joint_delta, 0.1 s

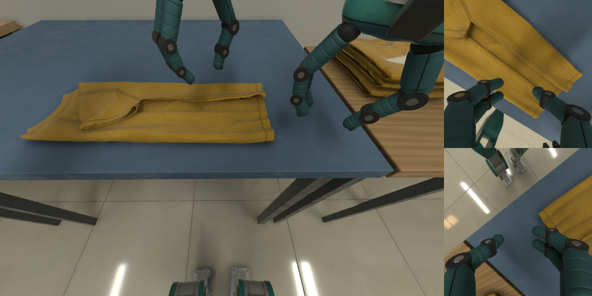R joints 70 57 -66 126 79 -89 26, 339 -148 90, 0 1 -100, 56 83 0, 44, tips 0 -31 146, 12 30 146, -12 30 147. L joints 80 34 -66 96 -101 94 22, 431 32 107, -1 1 -100, 57 -82 -1, 44, tips 0 31 145, 12 -30 147, -12 -30 147. Torso joints 483. Base. Head 0 55. Camera 180 0 227, 57 0 -82, 0 -100 0

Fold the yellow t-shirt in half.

R511466487477489500436499t500500500i500500500m500500500 L514462487429493482392499t500500500i500500501m500500500 B500500500
